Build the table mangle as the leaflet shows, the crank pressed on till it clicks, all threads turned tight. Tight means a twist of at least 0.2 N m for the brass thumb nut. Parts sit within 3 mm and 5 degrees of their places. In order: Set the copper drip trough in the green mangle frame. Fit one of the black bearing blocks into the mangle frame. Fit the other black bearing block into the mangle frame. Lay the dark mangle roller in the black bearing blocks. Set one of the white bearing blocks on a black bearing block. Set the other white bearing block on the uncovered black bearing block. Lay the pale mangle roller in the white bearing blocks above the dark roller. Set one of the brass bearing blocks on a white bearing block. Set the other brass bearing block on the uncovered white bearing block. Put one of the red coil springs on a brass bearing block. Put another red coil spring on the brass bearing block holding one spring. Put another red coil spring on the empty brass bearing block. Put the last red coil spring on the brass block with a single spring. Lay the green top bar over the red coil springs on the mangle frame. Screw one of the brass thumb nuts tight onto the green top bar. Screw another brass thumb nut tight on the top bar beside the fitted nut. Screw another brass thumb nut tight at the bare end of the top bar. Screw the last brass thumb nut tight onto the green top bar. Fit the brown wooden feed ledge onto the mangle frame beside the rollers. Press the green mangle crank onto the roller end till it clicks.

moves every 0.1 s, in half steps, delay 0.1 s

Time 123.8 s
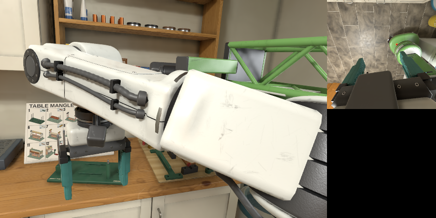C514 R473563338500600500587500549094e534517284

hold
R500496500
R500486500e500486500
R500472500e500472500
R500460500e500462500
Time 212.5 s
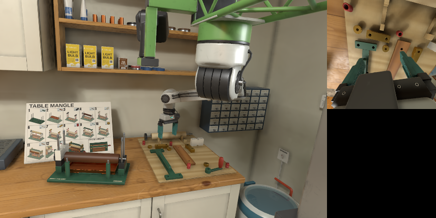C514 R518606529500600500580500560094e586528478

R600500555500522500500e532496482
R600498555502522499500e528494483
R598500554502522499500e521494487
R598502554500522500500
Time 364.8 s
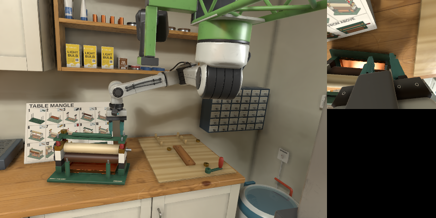C514 R452596495500600500592500538042e537513491

R591516545499462498500e577500499
R591526545500462500500e577502498
R593534545500460500500e575506492
R593528545500460500500e572504490
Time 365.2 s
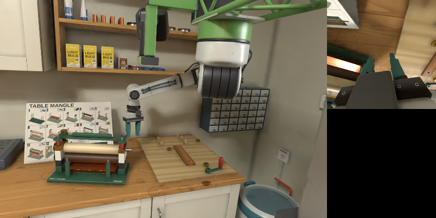C514 R469600503500600500580500560042e550513491

R593526545500462500500e569504487
R595534544499462498500e565510486
R592530547500460500500e558504484
R593532543500460500500e557508482
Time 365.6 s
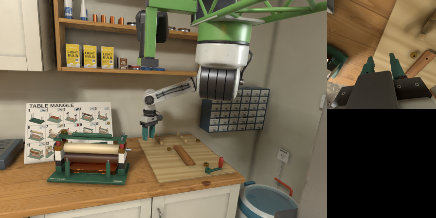C514 R491607514500600500557500582042e568515488

R591528543500462500500e551504482
R588534540500464500500e541512485
R574524538500468500500e532506488
R561520527500474500500e524508490
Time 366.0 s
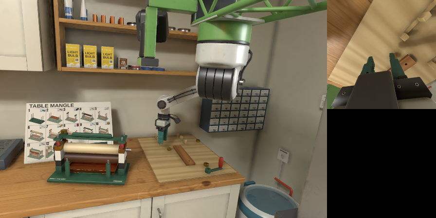C514 R510614523500600499532501595042e577517484

R534508517502484499500
R512502507
hold
hold
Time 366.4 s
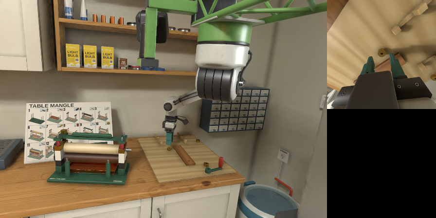C514 R516616527500600500523500597042e579517483

hold
R499502498
R500506500
R500510500
R500516500
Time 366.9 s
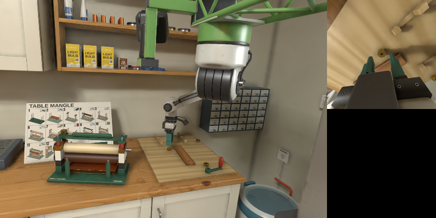C514 R516617527500600500523500597042e579518483

R499522498
R499528498
R500528500
R500528500
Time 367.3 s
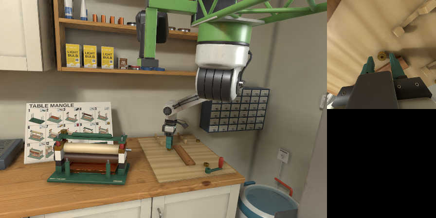C514 R516623527500600500523500597042e578522483

R500524500
R500518500e490508503
R500510500
hold
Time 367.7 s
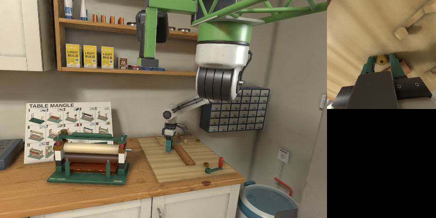C514 R516627527500600500523500597042e577524483

hold
R500498500500502500473
hold
R500498500500500500500
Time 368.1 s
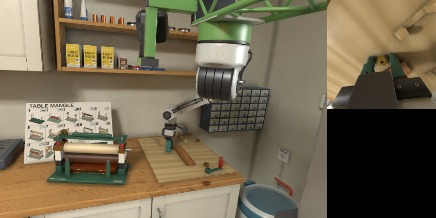C514 R516627527500600500523500597042e577524483

hold
hold
hold
hold
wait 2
